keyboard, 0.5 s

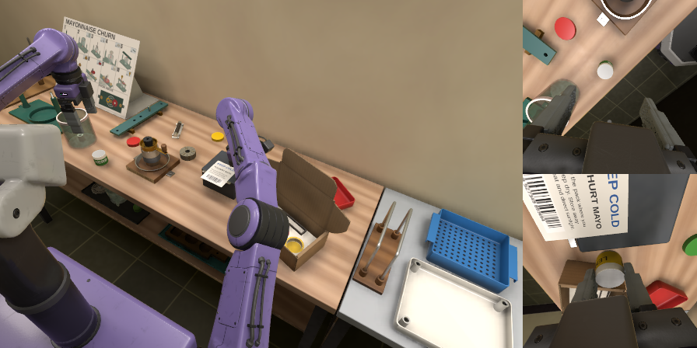R 9 631 648, 23 97 -10, 42 0 91, 40. L -485 539 770, 0 100 0, 4 0 -100, 94. Base. Camera 721, 4 69 73, 100 -6 0

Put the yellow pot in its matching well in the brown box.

R> d12 r28 s38 e18 x2
